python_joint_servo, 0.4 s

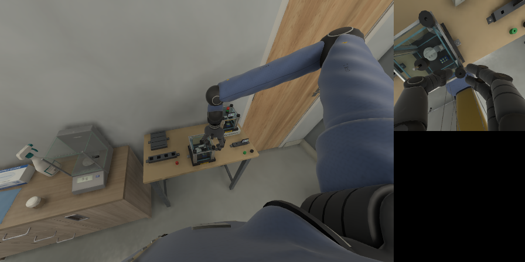R joints 101 44 -122 124 -68 -6 -69, 583 -247 168, -2 -5 -100, -55 -83 6, 28, tips 0 -26 176, 15 24 178, -15 25 178. Torso joints 894. Base. Head -14 48. Camera 134 -26 857, 64 -16 -75, -25 -97 0
arm.servo_j([1.763, 0.759, -2.136, 2.172, -1.193, -0.113, -1.206])
arm.gripper.move(0.028)
arm.move_thumb(0.000, -0.026, 0.176)
arm.move_index(0.015, 0.024, 0.178)
arm.move_middle(-0.015, 0.025, 0.178)
torso.move(0.894)
base.move(0.000, 0.000, 0.000)
head.move(-0.250, 0.838)

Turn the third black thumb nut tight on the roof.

arm.servo_j([1.794, 0.748, -2.184, 2.203, -1.157, -0.163, -1.976])
arm.gripper.move(0.029)
head.move(-0.249, 0.838)
